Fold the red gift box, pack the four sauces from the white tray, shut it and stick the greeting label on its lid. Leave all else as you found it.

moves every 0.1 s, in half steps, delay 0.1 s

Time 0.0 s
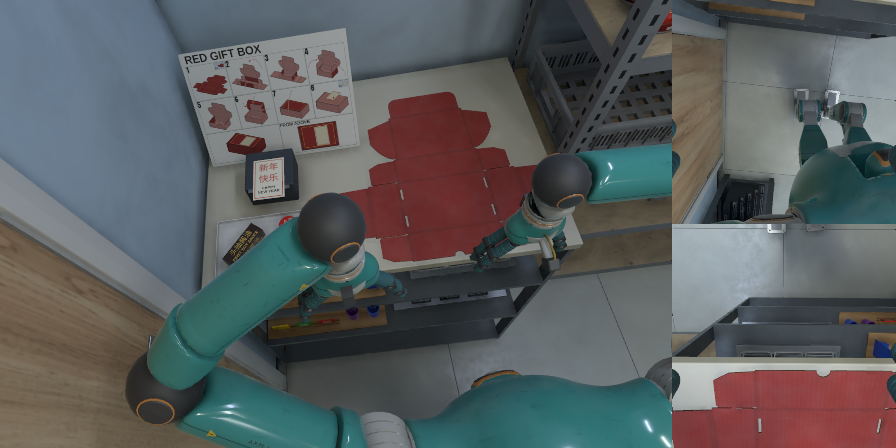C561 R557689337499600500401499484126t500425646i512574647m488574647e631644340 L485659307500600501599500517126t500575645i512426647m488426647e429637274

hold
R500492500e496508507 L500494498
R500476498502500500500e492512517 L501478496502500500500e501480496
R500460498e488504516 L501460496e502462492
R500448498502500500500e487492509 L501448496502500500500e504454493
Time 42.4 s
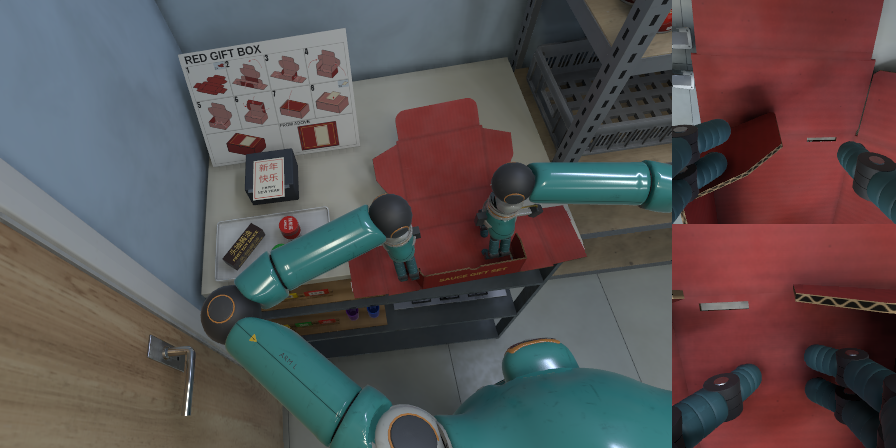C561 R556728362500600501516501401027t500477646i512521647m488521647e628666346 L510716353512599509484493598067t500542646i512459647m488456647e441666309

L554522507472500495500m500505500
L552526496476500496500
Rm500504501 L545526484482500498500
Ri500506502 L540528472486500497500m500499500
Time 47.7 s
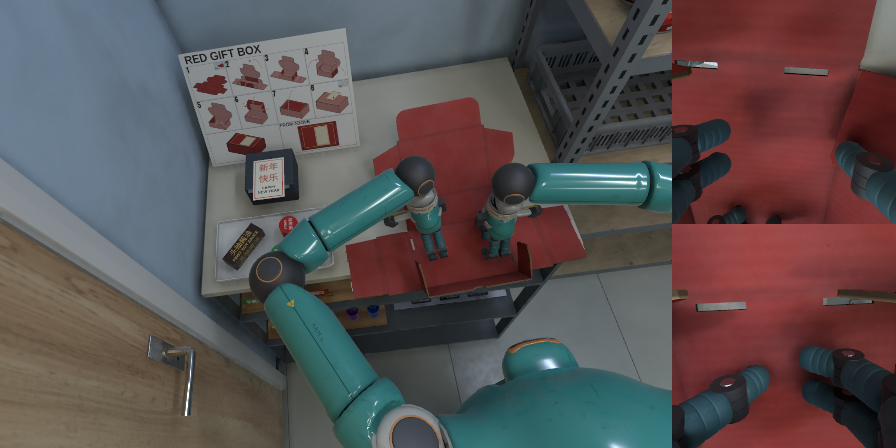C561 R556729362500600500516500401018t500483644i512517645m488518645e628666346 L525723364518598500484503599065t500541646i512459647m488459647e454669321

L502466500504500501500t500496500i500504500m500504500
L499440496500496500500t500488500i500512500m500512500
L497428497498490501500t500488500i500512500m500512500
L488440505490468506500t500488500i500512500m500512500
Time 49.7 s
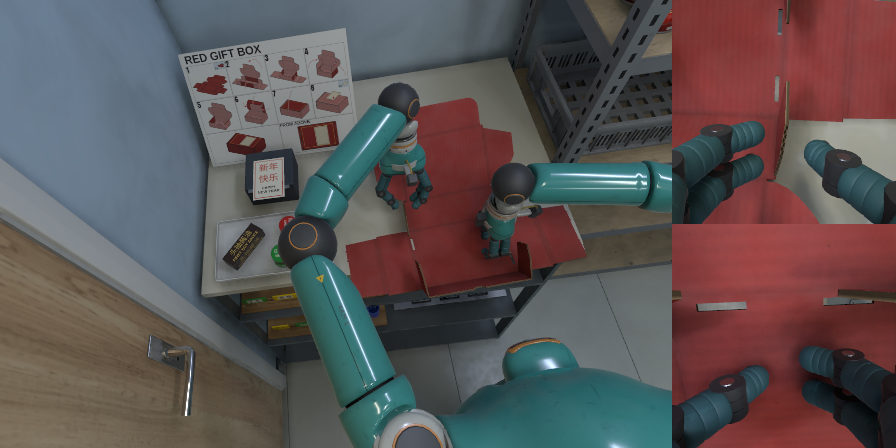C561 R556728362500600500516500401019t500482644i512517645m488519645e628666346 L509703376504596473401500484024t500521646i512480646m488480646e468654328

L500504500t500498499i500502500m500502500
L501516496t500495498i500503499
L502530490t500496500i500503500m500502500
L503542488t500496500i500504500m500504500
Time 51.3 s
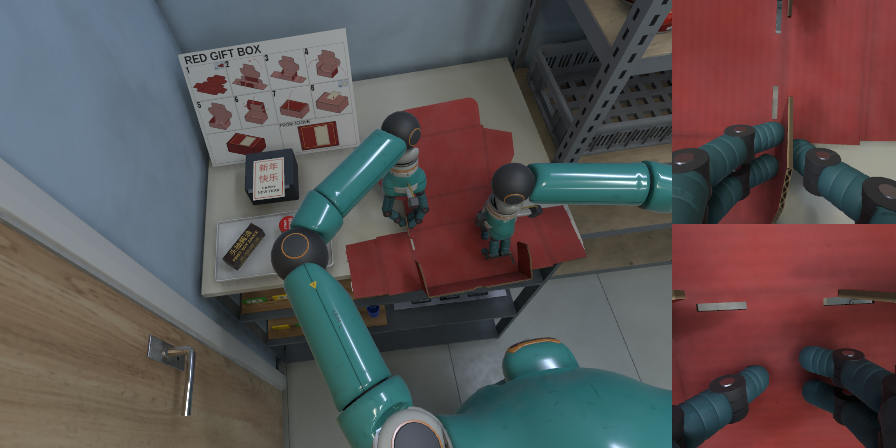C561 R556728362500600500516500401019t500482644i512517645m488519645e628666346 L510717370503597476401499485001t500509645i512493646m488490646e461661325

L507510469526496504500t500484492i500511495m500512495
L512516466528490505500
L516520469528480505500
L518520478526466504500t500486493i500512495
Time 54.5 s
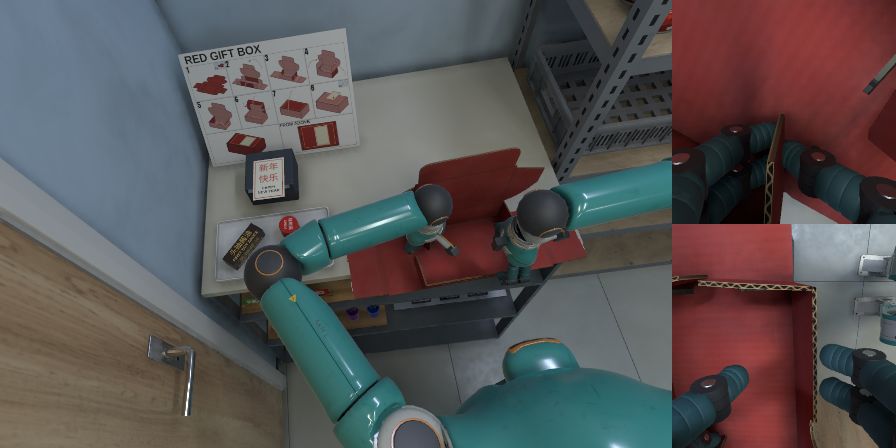C561 R556706343498599514515514402043t500469645i512530647m488530646e631649345 L518728363498598518422510438000t500505644i512491646m488491646e453662320

R470396524522500503500
R468398529522500503500
R469400534522500503500
R471406551520500503500
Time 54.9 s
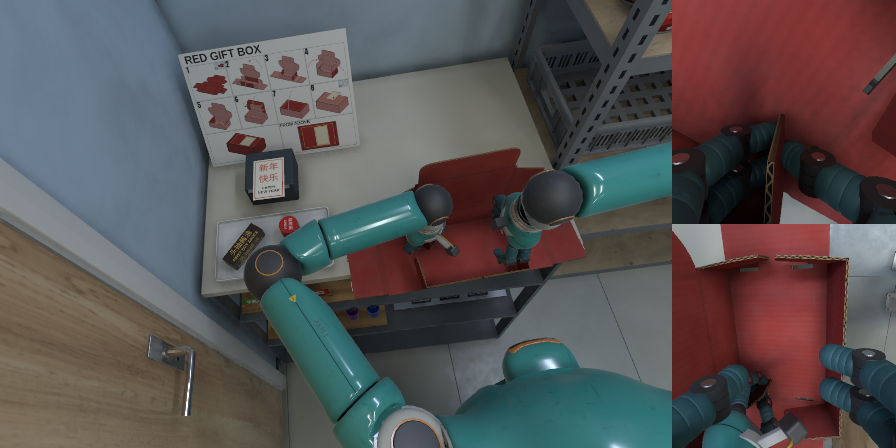C561 R550682348495595529515530406043t500469645i512530647m488530646e625635342 L518728363498598518422510438000t500505643i512491646m488491646e453662320

R475418570516500504500
R477422579514500503500
R480428575514500503500e480468487
R488456549e490476489
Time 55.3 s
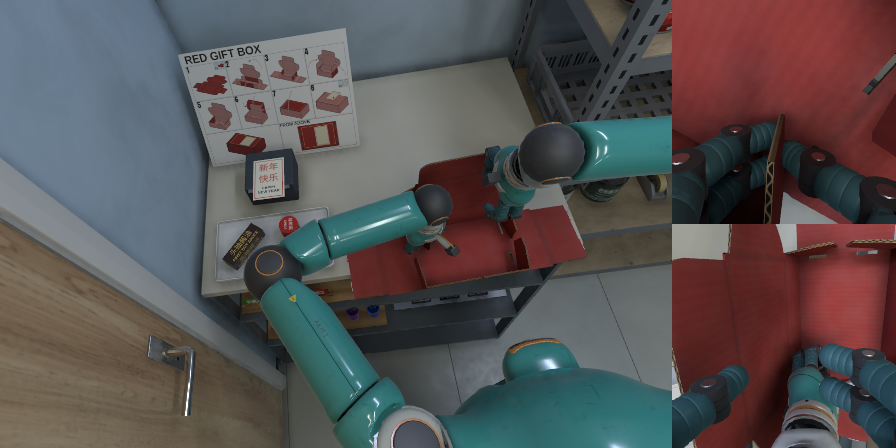C561 R545663363493591540514541410043t500469645i512530647m488530646e620628339 L518728363498598517422510438000t500505644i512491646m488491646e453662320

R496488518504500501500e495492497
hold
hold
R494508523 Lt500485492i500515493m500513494
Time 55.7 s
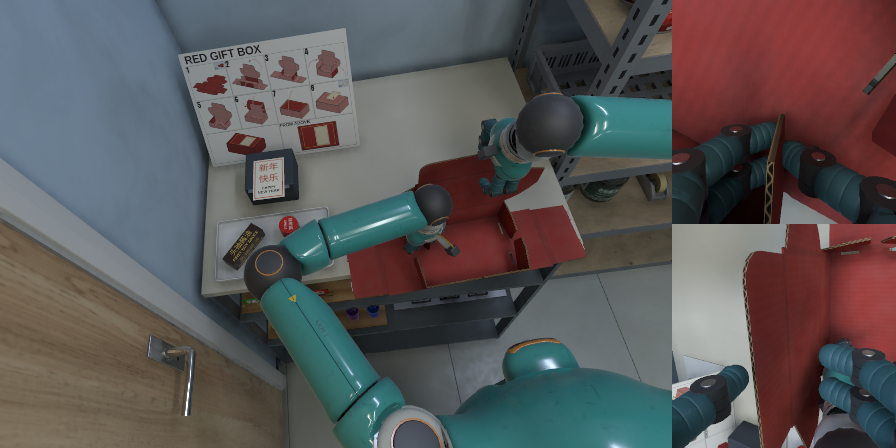C561 R544660367493590543514544411043t500469645i512530647m488530646e620627339 L518728363498598518422510438000t500505643i512491646m488491646e453662320

R492518541 Lt500482490i500518492m500516493
R491544545502500500500 Lm500517493
R490566541504500501500 Lt500482490
R492572541508500502500 Li500518492
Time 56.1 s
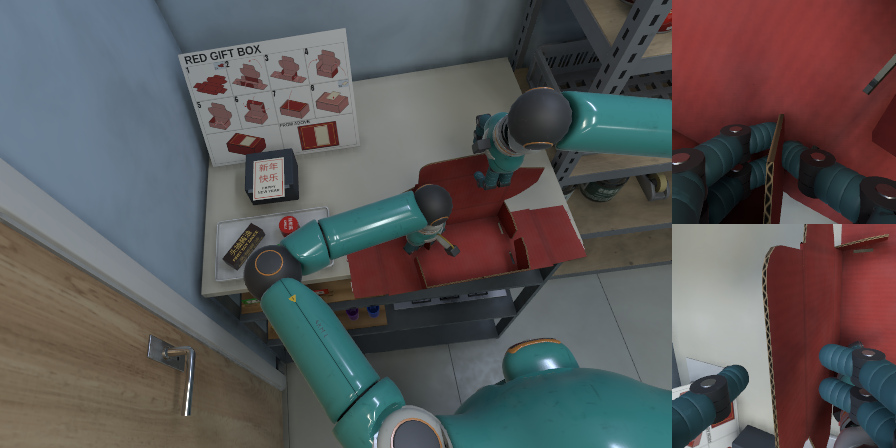C561 R542668376493589544514545412043t500469645i512530647m488530646e619633341 L518728363498598518422510438000t500505643i512491646m488492646e453662320

R491562547512500503500
R487538563519500505500
R485518579528500505500
R487520579539500507500
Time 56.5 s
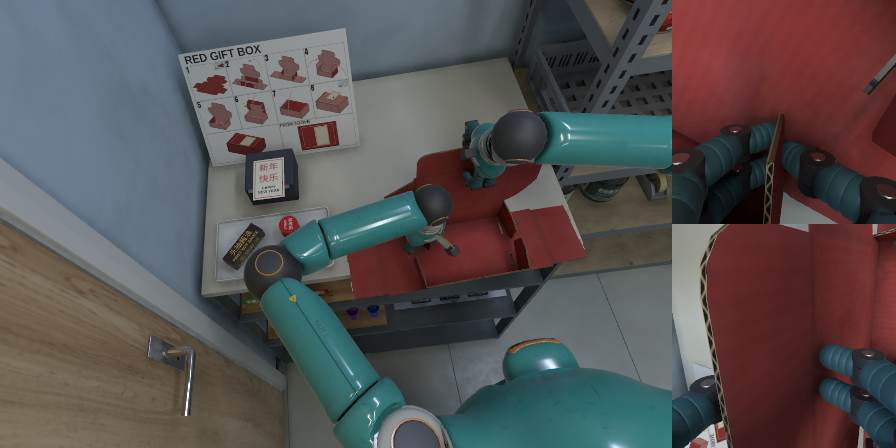C561 R541677387491583555513555418044t500469645i512530647m488530646e618639343 L518728363498598518422510438000t500505643i512491646m488491646e453662320

R490530569549500510500e509522506
R492540560553500509500
R494546552551502508500t500504500i500496500
R495546540543500508500t500509498i500492499m500493499
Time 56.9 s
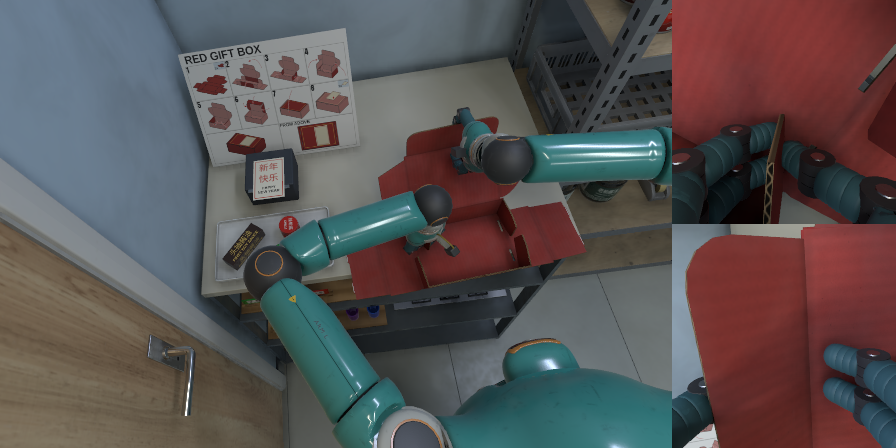C561 R538682401488559580510581442047t500467646i512532647m488531646e619645345 L518728363498598518422510438000t500505643i512491646m488491646e453662320

R495536528533500508500t500515496i500489498m500490498
R500512510506500501500t500512497i500493499m500493499
R504486491479500495500t500506499i500497500m500497500
R521462474461500493500t500501500i500501500m500501500
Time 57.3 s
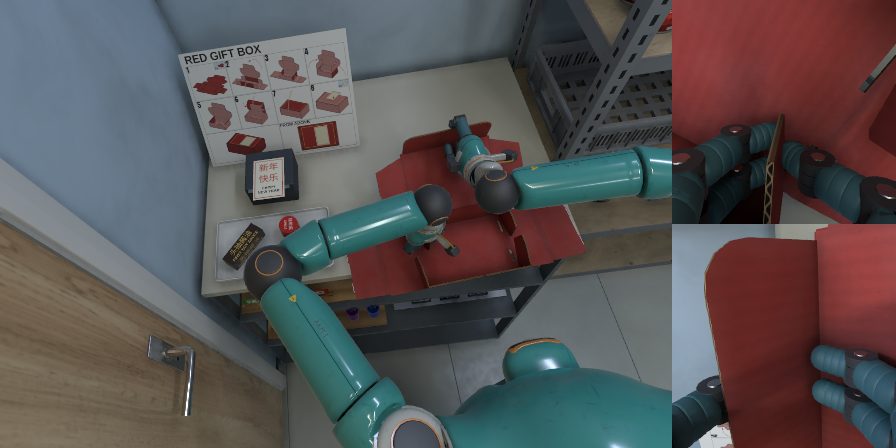C561 R538685404486551585508586450029t500478643i512523645m488524645e619647345 L518728363498598518422510438000t500505643i512491646m488491646e453662320

R542456463451500490500t500494501i500505501m500504501
R574462466459500492500t500489502i500510502m500509502
R601474475470500495500t500492502i500506501m500506502
R614484480480500497500t500492501i500507500m500508501
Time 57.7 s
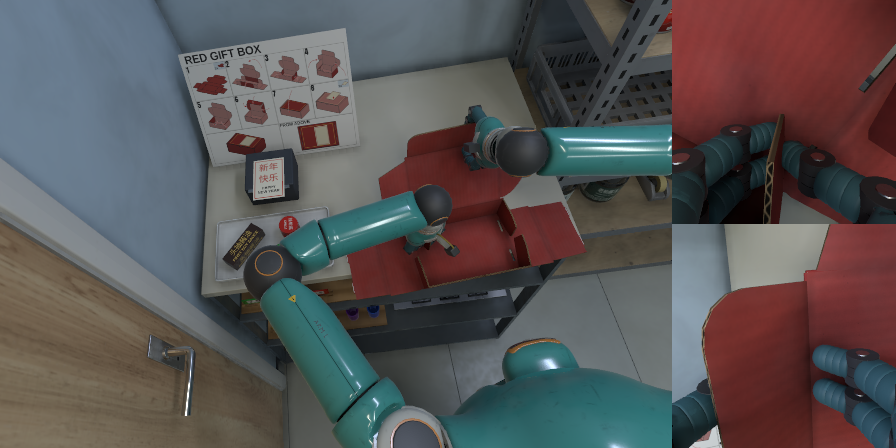C561 R550678396489573568512568428041t500471645i512529647m488529646e632639342 L518728363498598518422510438000t500505643i512491646m488491646e453662320

R610492477485500501500t500496500i500504500m500504500
R596506453484502506500t500494500i500506500m500506500e601498465
R582518425480504514500t500497500i500503500m500503500e597500457
R569524412477506517500t500495500i500505500m500505500
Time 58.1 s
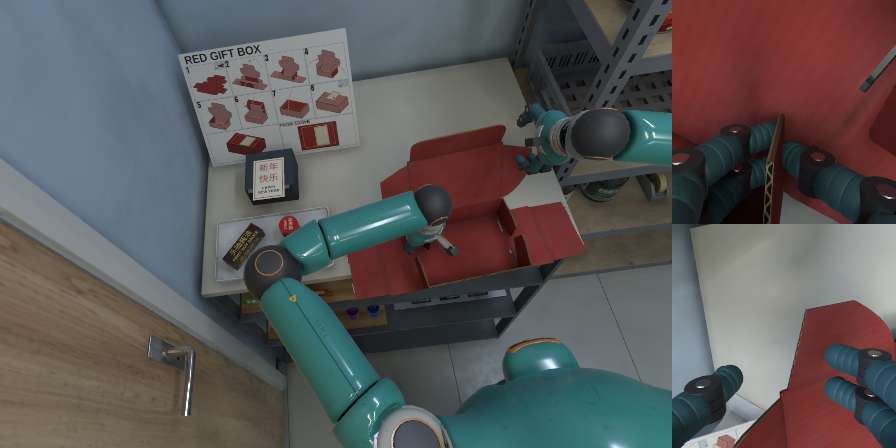C561 R573678387487581558509559420054t500464645i512535647m488535647e655639334 L518728363498598518422510438000t500505643i512491646m488492646e453662320

R565530409477506517500
R561548418478506515500t500496500i500504500m500504500
R554568429478506515500t500497500i500503500
R550582436478506513500
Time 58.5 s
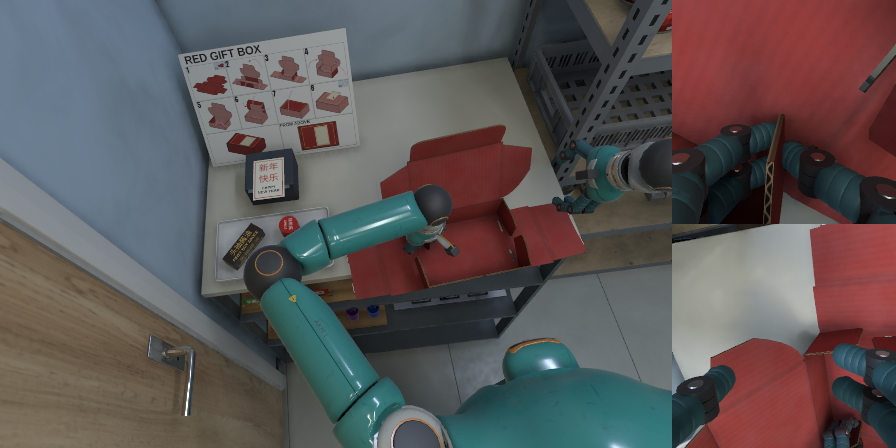C561 R586686367478586545498546411062t500460645i512539647m488539647e673643322 L518728363498598518422510438000t500505643i512491646m488491646e453662320

R549588442481506512500i500502500m500502500
R548592456481504512500t500499500e555522441
R547592474483502512500e544520445
R546594499487500509500e535522457
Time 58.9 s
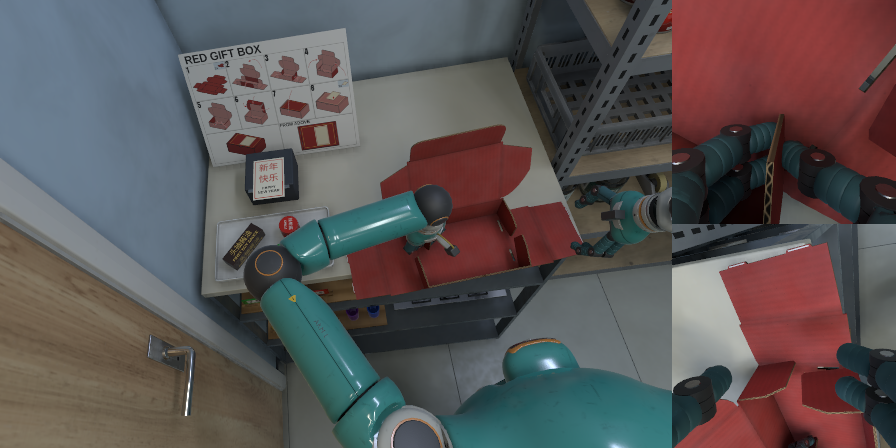C561 R597706355471589534491533406065t500458645i512541647m488541647e686648309 L518728363498598518422510438000t500505643i512491646m488491646e453662320

R542590520492500508500
R535576525494500507500
R526556519497498505500
R514530512
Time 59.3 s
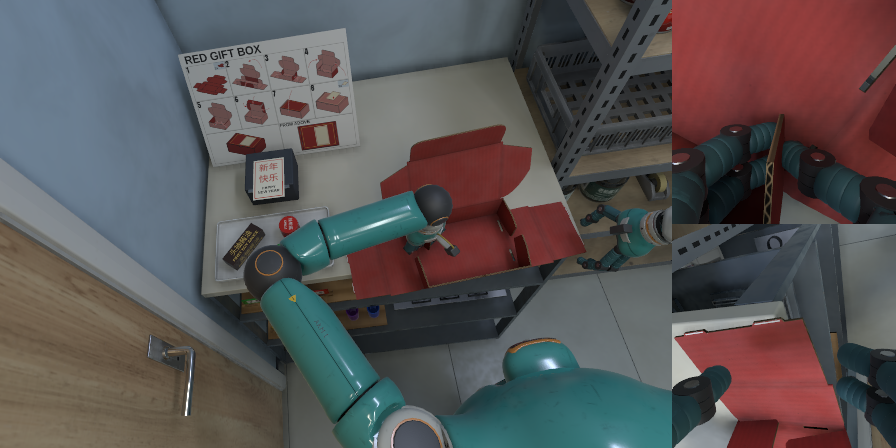C561 R606724357465589529490527404066t500458645i512541647m488541647e689653305 L518728363498598518422510438000t500505643i512491646m488492646e453662320

hold
hold
hold
hold
R505512512506498499500
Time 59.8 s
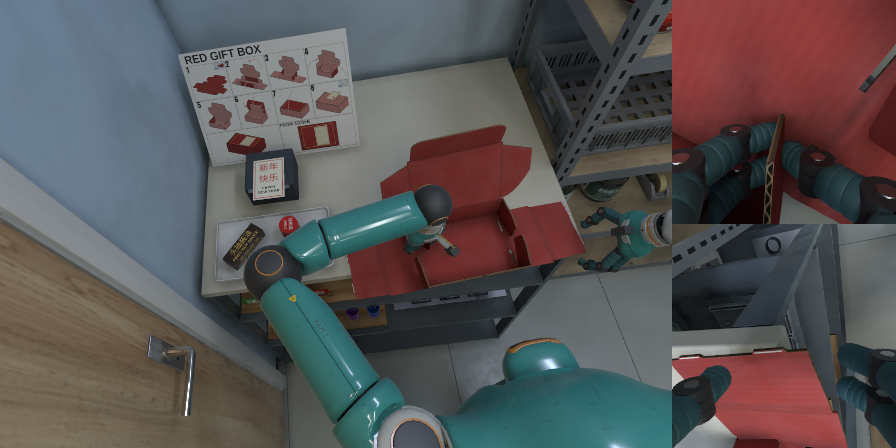C561 R607726358464589529490527404066t500458645i512541647m488541647e689654305 L518728363498598518422510438000t500505643i512491646m488492646e453662320

R509526521515498499500
R505530530523502499500
R498520533529506501500
R501488523517510514500
